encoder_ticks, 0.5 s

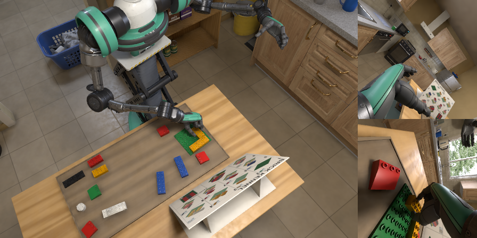R joints 16 25 -27 106 45 -59 -69, 497 -75 926, 57 -3 -82, 6 100 0, 16, tips 14 25 124, 15 67 126, 7 45 63, -11 43 55, -22 42 50. L joints -11 44 32 106 -66 46 -149, 475 376 1190, 39 -92 -2, -92 -39 2, 96, tips 15 12 123, 21 -106 124, 4 -106 125, -13 -107 122, -28 -104 102. Torso joints 362. Base. Camera 892 -485 2014, -40 31 -86, 66 75 -4
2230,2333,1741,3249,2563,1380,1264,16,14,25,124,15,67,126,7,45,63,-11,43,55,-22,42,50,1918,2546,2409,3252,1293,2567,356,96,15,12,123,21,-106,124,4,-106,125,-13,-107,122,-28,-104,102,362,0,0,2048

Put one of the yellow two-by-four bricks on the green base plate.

2242,2341,1748,3275,2569,1351,1283,27,15,18,124,15,76,126,7,43,70,-11,42,58,-22,41,53,1918,2546,2409,3252,1293,2567,357,96,15,12,123,21,-106,124,4,-106,125,-13,-107,122,-28,-104,102,362,0,0,2048
